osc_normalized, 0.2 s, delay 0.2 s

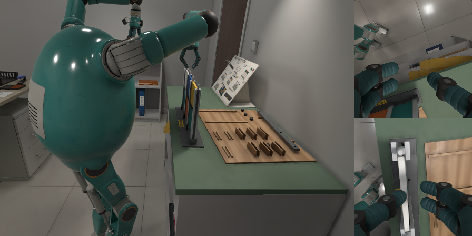R 519 -38 281, 7 -5 -100, 77 -63 8, 17, tips 0 -17 145, 12 17 146, -12 17 146. L 379 268 359, 0 1 -100, 89 45 0, 35, tips 0 27 145, 12 -26 147, -12 -26 147. Base. Camera -352 -835 482, 65 65 -40, 72 -69 6

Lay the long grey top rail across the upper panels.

[0.089, -0.274, -0.090, 0.007, 0.008, 0.000, 0.43, 0.000, 0.000, 0.000, 0.000, 0.000, 0.000, 0.000, 0.000, 0.000, 0.000, 0.000, 0.000, 0.000, 0.000, 0.000, 0.43, 0.000, 0.000, 0.000, 0.000, 0.000, 0.000, 0.000, 0.000, 0.000, 0.000, 0.000, 0.000]
